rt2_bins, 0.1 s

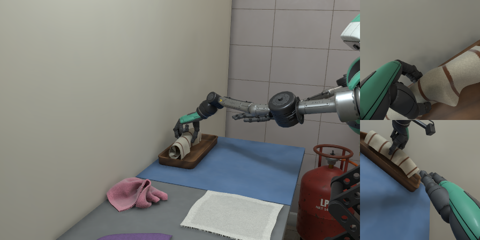R 502 -205 70, 42 5 -91, 90 13 42, 30, tips 55 104 75, 26 143 97, 4 153 102, -18 145 98, -40 123 85. L 745 -4 67, 13 1 -99, -99 -6 -13, 40, tips 15 -16 125, 24 -71 125, 7 -72 126, -10 -43 56, -22 -42 51. Base. Camera 168 1478 584, 36 -89 -26, -92 -38 2

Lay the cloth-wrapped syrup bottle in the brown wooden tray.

0 128 128 128 128 128 128 176 128 128 128 128 128 128 128 128 128 128 128 128 128 128 128 125 128 122 128 128 128 188 128 128 128 128 128 128 128 128 128 128 128 128 128 128 128 128 128 128
